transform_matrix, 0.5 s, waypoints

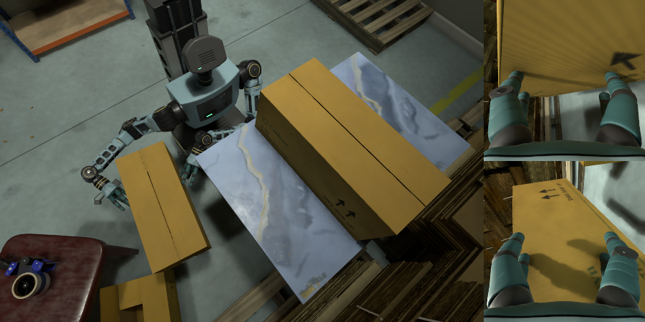R 229 -590 428, 91 29 -31, -34 7 -94, 112, tips 19 -66 131, 19 66 131, -19 66 131, -19 -66 131. L 287 -314 431, 41 -81 -43, -60 12 -79, 112, tips 19 67 131, 19 -67 131, -19 -66 131, -19 66 131. Camera 721 -338 1573, -28 25 -93, 60 80 3
right matrix: 0.252 -0.342 0.905 0.229 -0.954 0.070 0.292 -0.590 -0.163 -0.937 -0.308 0.428; gripper: 0.112; thumb: 0.019 -0.066 0.131; index: 0.019 0.066 0.131; middle: -0.019 0.066 0.131; ring: -0.019 -0.066 0.131
left matrix: -0.688 -0.601 0.406 0.287 -0.580 0.119 -0.806 -0.314 0.436 -0.790 -0.431 0.431; gripper: 0.112; thumb: 0.019 0.067 0.131; index: 0.019 -0.067 0.131; middle: -0.019 -0.066 0.131; ring: -0.019 0.066 0.131

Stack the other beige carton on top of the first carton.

right matrix: 0.264 -0.333 0.905 0.231 -0.952 0.064 0.301 -0.585 -0.158 -0.941 -0.300 0.481; middle: -0.019 0.062 0.133; ring: -0.019 -0.068 0.130
left matrix: -0.684 -0.603 0.411 0.286 -0.581 0.110 -0.807 -0.320 0.441 -0.790 -0.425 0.486; gripper: 0.103; thumb: 0.022 0.057 0.134; index: 0.019 -0.058 0.134
